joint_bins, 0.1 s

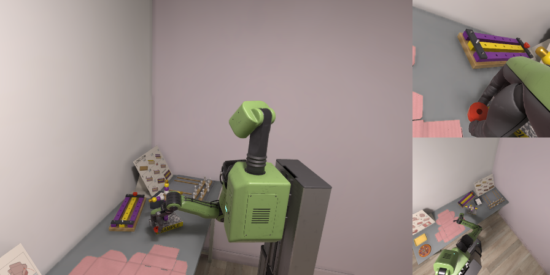R joints -6 32 128 -100 60, 401 -340 117, 0 0 -100, 63 -77 0, 12, tips 15 29 124, 15 67 125, 6 45 63, -10 43 56. Torso joints 738. Base. Camera 301 754 895, -10 -96 -26, -99 9 6

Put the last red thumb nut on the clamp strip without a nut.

128 128 128 128 128 0 128 128 128 128 128 128 128 128 128 128 128 128 128 128 128 130
